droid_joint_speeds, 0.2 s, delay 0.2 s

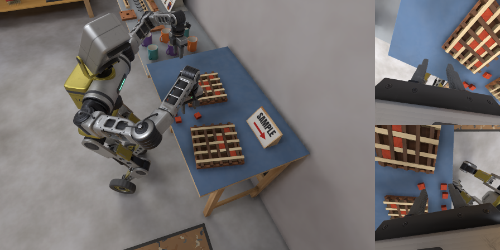R joints 109 18 -88 88 -72 99 -58, 432 -34 192, 0 0 -100, -78 -63 0, 50. L joints 96 82 -66 121 -73 115 89, 312 352 192, 0 0 -100, 72 -69 0, 44. Torso joints 343. Base. Camera 499 -661 983, -6 56 -83, 99 16 3

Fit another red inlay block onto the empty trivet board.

[-0.01, 0.01, 0.00, 0.01, 0.00, 0.00, 0.00, 0.55, 0.00, -0.01, 0.00, 0.00, 0.00, 0.00, 0.01, 0.60, 0.000, 0.000, 0.000, 0.00]
